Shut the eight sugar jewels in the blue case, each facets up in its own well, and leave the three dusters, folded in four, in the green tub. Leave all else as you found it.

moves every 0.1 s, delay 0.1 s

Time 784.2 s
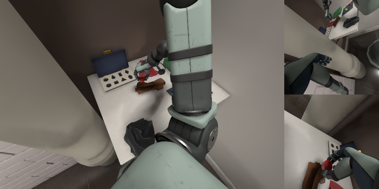C554 R497610358500600500401500514027t512518605i520557605m505557605r491535551e518514315 L403598212500600500485500401080t513510603i518411604m503410605r489410602e420574135 E454554

R463501507501503500500
R464500507500503500500
R463500506500504501500
R463501506500504501500
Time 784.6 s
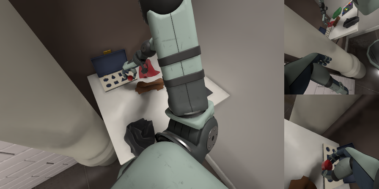C554 R480610361500600500402500519027t512518605i520557605m505557605r491535551e509516314 L403598212500600500485500401080t513510603i518411604m503410605r489410602e420574135 E454554

R464502507500504500500e477510497
R465503508500503500500
R465506507500503500500t502506499
R466510507501503501500
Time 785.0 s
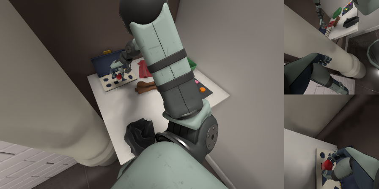C554 R464612364500600500403501525027t512518605i520557605m505557605r491535551e500520313 L403598212500600500485500401080t513510603i518411604m503410605r489410602e420574135 E454554

R468512508501502501500
R472512507500502500500
R477511506500502500500
R484509504
